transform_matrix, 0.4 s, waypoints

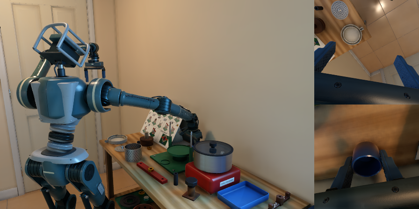R 412 -672 26, 15 -14 -98, 70 72 0, 48. L 352 -15 462, 0 0 -100, 0 100 0, 110. Base. Camera -1068 -805 640, 94 25 -22, 25 -97 -2
right matrix: -0.704 0.695 0.145 0.412 0.681 0.719 -0.141 -0.672 -0.202 -0.001 -0.979 0.026; gripper: 0.048
left matrix: -1.000 0.000 0.000 0.352 0.000 1.000 0.000 -0.015 0.000 0.000 -1.000 0.462; gripper: 0.110
base: 0.000 0.000 0.000

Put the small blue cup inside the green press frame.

right matrix: -0.698 0.701 0.143 0.407 0.686 0.713 -0.147 -0.670 -0.205 -0.004 -0.979 0.060; gripper: 0.041
